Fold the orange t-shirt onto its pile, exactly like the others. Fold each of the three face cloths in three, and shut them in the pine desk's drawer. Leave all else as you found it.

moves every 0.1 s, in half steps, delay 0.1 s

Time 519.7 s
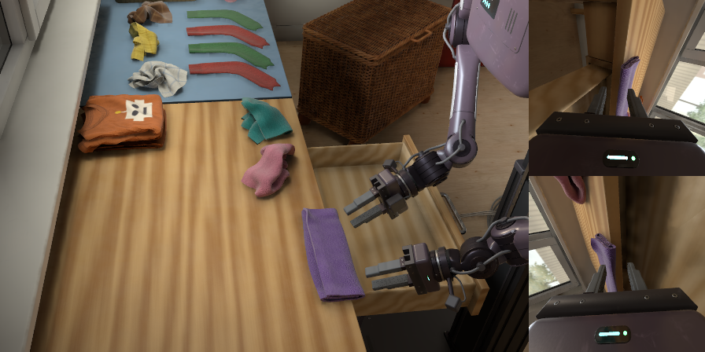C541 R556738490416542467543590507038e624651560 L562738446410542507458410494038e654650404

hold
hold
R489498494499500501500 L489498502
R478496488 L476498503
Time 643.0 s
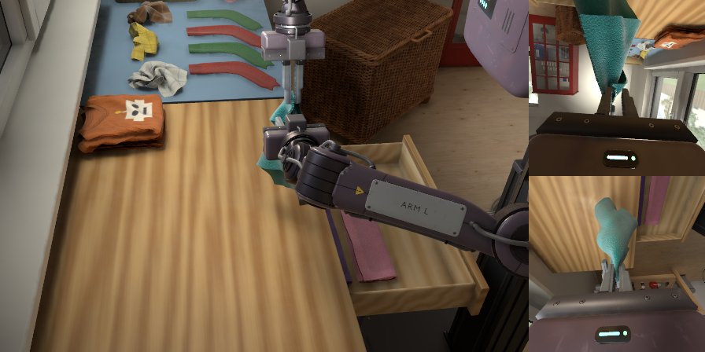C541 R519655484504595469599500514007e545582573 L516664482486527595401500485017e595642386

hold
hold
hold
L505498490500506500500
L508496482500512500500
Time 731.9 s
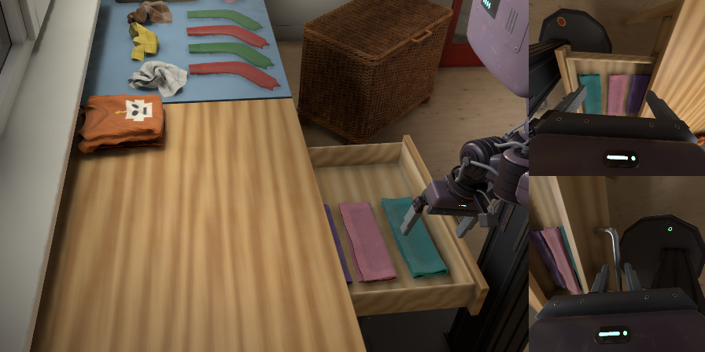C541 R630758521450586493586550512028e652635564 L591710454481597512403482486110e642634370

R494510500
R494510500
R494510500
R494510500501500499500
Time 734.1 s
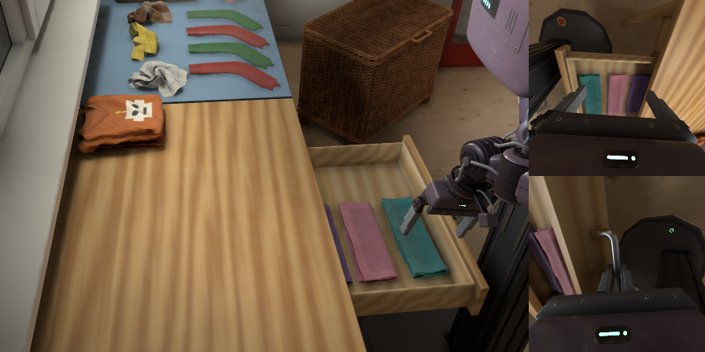C541 R627762521451587493586550512012e650638562 L591710454481597512403482486110e642634370

hold
R497500500
R492500500
R484500498
R479500498
R476500498
R475500496
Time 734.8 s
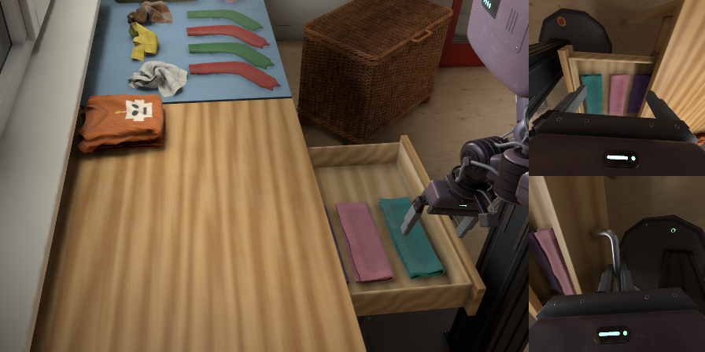C541 R625762521451587493586550512012e650638563 L591710454481597512403482486110e642634370

R473500498
R470500498
R466500496
R463500496
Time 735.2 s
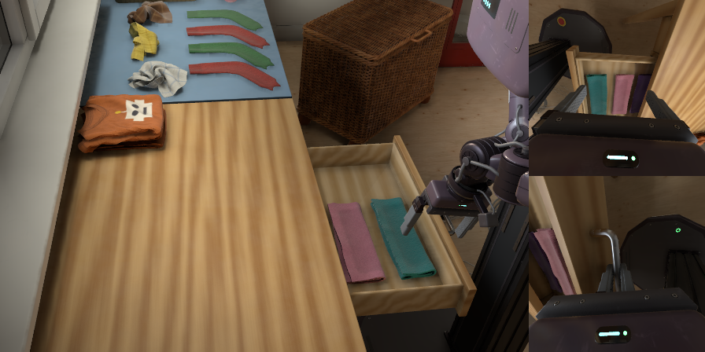C541 R620762520451587493586549512012e648639564 L591710454481597512403482486110e642634370

R462500495
R461498496
R459498494
R456498494
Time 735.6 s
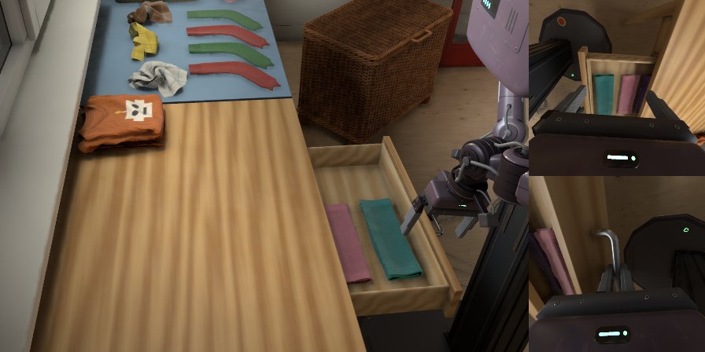C541 R612762519451587493586549512012e645640565 L591710454481597512403482486110e642634370

R455498496
R455498496
R453498494
R453498494500500503500
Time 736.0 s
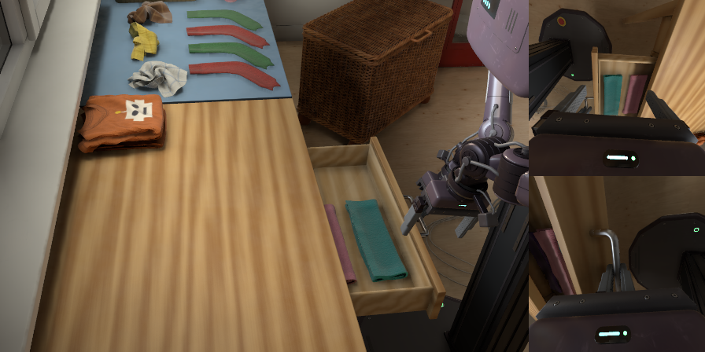C541 R602762518451587493586549512012e642641566 L591710454481597512403482486110e642634370

R452498496
R452498496
R452498496
R451498494
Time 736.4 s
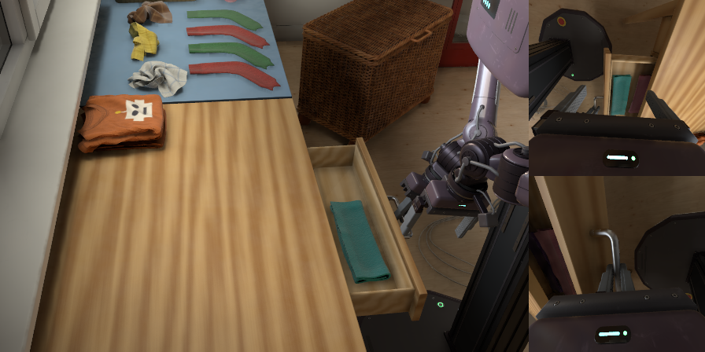C541 R592762517451587493586550512012e638643566 L591710454481597512403482486110e642634370

R452498496
R453498494
R455498496
R455498496
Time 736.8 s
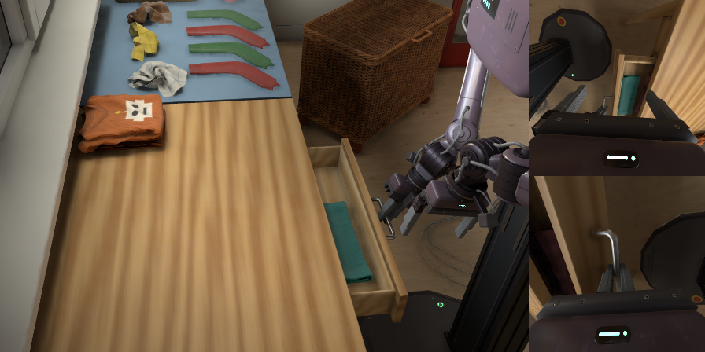C541 R582762515451587493586550512012e634645566 L591710454481597512403482486110e642634370

R455498496
R456498494
R458498496
R461498496
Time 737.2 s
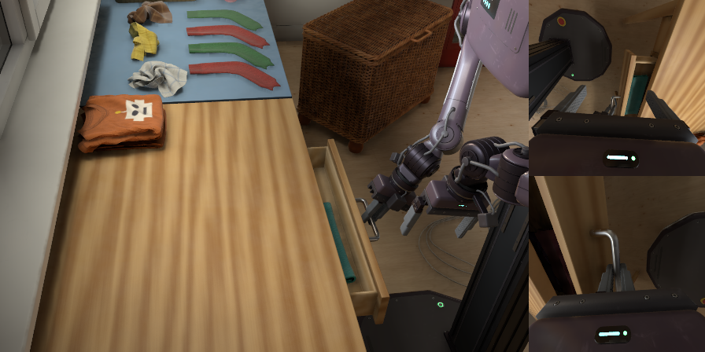C541 R572762514451587493586550512012e630647565 L591710454481597512403482486110e642634370

R462498497
R463498496
R466498496
R468498498
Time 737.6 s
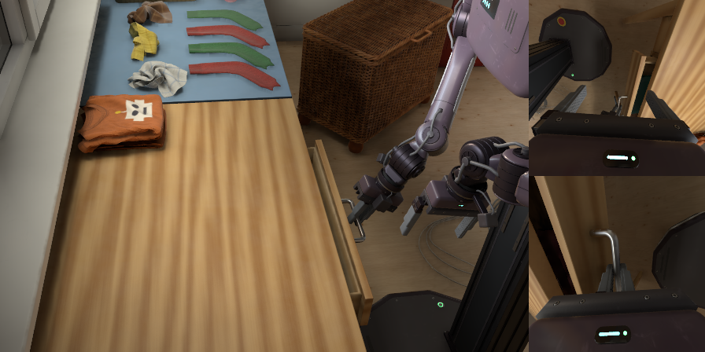C541 R563762513451587494586550512012e627649564 L591710454481597512403482486110e642634370

R470498498
R473498498
R476498498
R479498498
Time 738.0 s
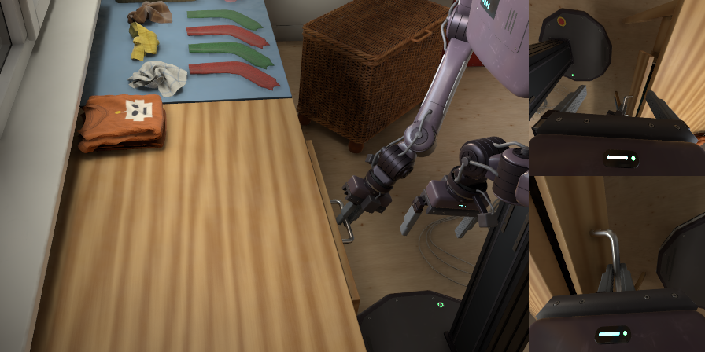C541 R556762512451587494586550512012e623651562 L591710454481597512403482486110e642634370

R480498499
R486498500
R490498501
hold
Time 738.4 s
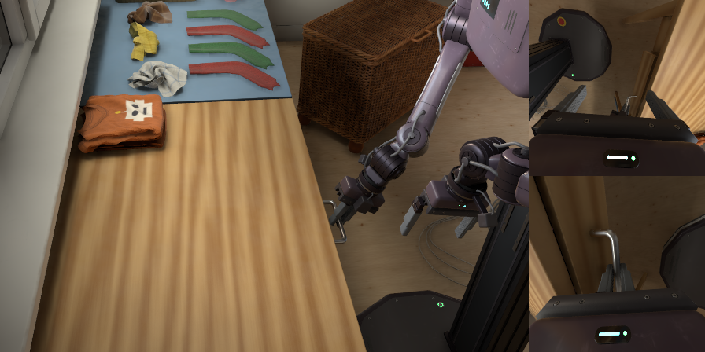C541 R552762511451587494586550512012e621651562 L590710454481597512403482486110e642634370

hold
hold
R499498501
R496498501
R494498500
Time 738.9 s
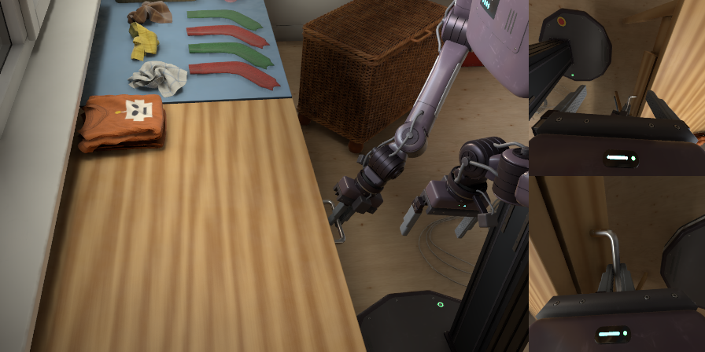C541 R551762511451587494586550512012e621651561 L591710454481597512403482486110e642634370

R494498500
R494498500
R494498500
R494498500
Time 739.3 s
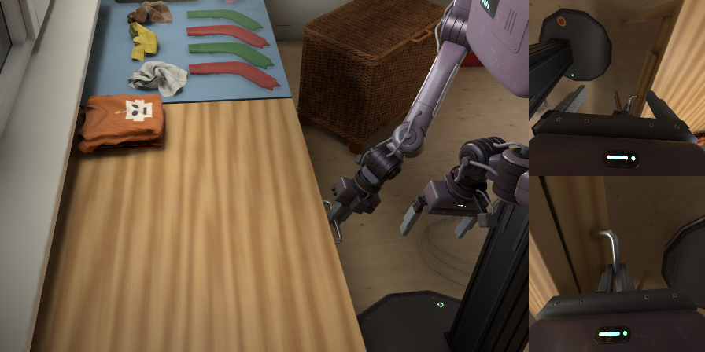C541 R550762511451587494586550512012e620652561 L590710454481597512403482486110e642634370

R496498501
R496498501
R494498500
R493498501
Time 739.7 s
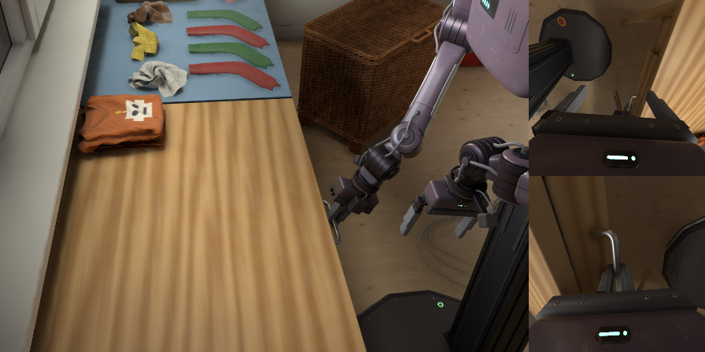C541 R549762511451587494586550512012e619652561 L590710454481597512403482486110e642634370

R494498500
R496498501
R496498501
R496498501
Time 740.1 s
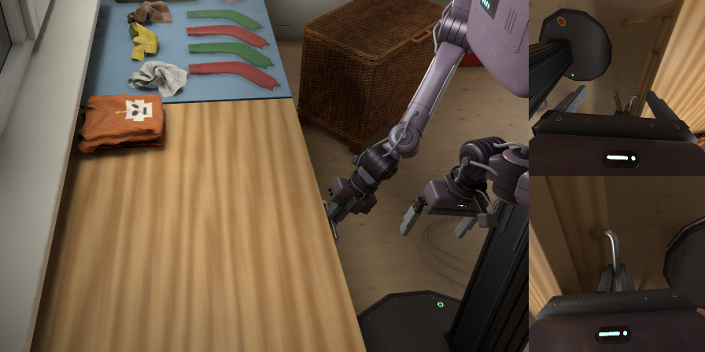C541 R548762511451587494586550512012e619652561 L591710454481597512403482486110e642634370

R494498500
hold
hold
R500500500500500500500
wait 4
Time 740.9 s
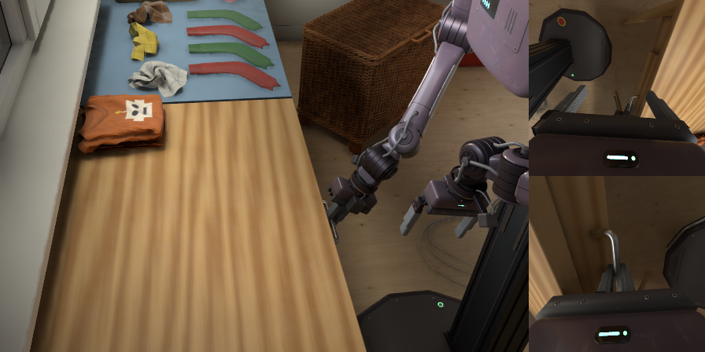C541 R548762511451587494586550512012e619652561 L591710454481597512403482486110e642634370

hold
hold
hold
R500500500500500500515
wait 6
